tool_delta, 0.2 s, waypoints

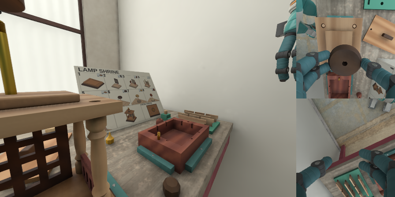R 359 -22 258, 1 100 0, -93 1 -35, 45, tips 0 -32 145, 12 30 146, -12 30 146. L -161 -101 114, -1 100 0, -70 -1 72, 48, tips 0 33 145, 12 -33 146, -12 -32 146. Base. Camera 199, 0 14 99, 100 0 0

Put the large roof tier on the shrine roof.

R500500501499500500501t500500500i500500500m500500500 L490482515501499496485t500484496i500514497m500512497 B500500500
